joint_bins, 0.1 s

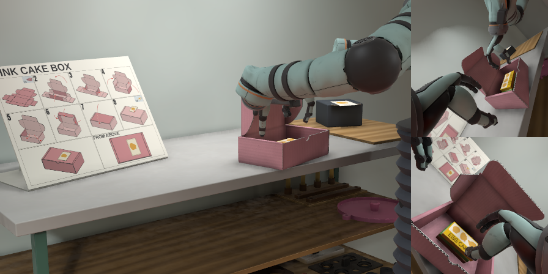R joints 71 1 -69 93 58 -129 136, 427 152 117, 17 4 -98, 99 0 17, 43, tips 13 11 104, 18 67 105, 3 67 105. L joints -12 75 3 112 144 -41 -59, 405 336 130, 29 -41 -87, -58 64 -50, 61, tips 13 -2 104, 18 -76 105, 4 -77 105. Torso joints 237. Base. Camera -455 1507 385, 65 -74 -20, -75 -66 -2

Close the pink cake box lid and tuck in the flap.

128 128 128 128 128 129 128 138 128 128 128 128 128 128 128 128 128 137 130 121 124 126 130 144 196 128 128 128 128 128 128 128 128 128 128 128 128 128
